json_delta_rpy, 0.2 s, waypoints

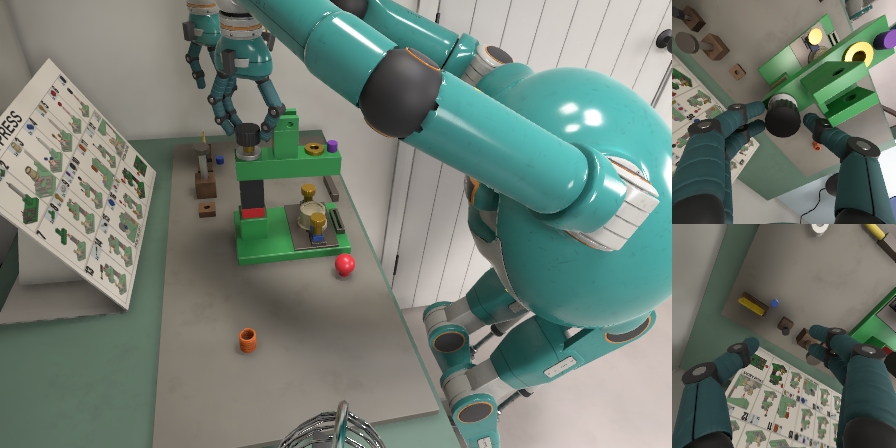R 660 -247 207, 0 0 -100, -70 71 0, 55, tips 0 -37 145, 12 35 147, -12 36 146. L 570 7 242, -1 -1 -100, -86 51 0, 42, tips 0 30 145, 12 -29 146, -12 -29 147. Base. Camera 508 729 599, -10 -79 -61, -100 8 5

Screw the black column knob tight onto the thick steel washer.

{"right": {"position": {"x": 0.2, "y": -0.1, "z": -0.2}, "thumb": {"thumb_x": 0.0, "thumb_y": -0.2, "thumb_z": 0.0}, "index": {"index_x": 0.0, "index_y": -0.5, "index_z": -0.1}, "middle": {"middle_x": 0.0, "middle_y": 0.1, "middle_z": -0.1}}, "left": {"position": {"x": 0.0, "y": 0.1, "z": -0.2}, "rotation": {"roll": 0.0, "pitch": 0.3, "yaw": -0.6}, "thumb": {"thumb_x": 0.0, "thumb_y": -1.9, "thumb_z": 0.0}, "index": {"index_x": 0.0, "index_y": 2.4, "index_z": 0.0}, "middle": {"middle_x": 0.0, "middle_y": 2.4, "middle_z": 0.0}}, "base": {"forward": 0.1, "left": 0.0, "turn_left": 0.0}}
